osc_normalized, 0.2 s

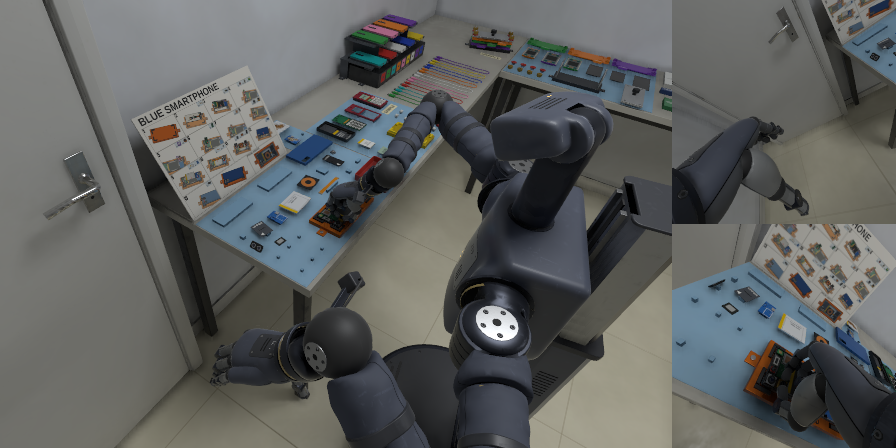R 452 -154 25, 1 5 -100, 98 -21 0, 2, tips 18 33 107, 19 56 109, 6 43 66, -10 41 59, -21 41 54. L 365 405 219, 0 0 -100, -100 0 0, 96, tips 15 12 123, 21 -106 124, 4 -106 125, -13 -107 122, -28 -104 102. Base. Camera 203 635 800, 23 -68 -69, -93 -37 7

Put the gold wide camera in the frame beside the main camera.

[0.005, -0.005, -0.006, -0.008, -0.007, -0.005, 1.00, 0.000, 0.000, 0.000, 0.000, 0.000, 0.000, 0.000, 0.000, 0.000, 0.000, 0.000, 0.000, 0.000, 0.000, 0.000, 0.000, 0.000, 0.000, 0.000, 0.000, 0.000, -1.00, 0.000, 0.000, 0.000, 0.000, 0.000, 0.000, 0.000, 0.000, 0.000, 0.000, 0.000, 0.000, 0.000, 0.000, 0.000, 0.000, 0.000, 0.000]
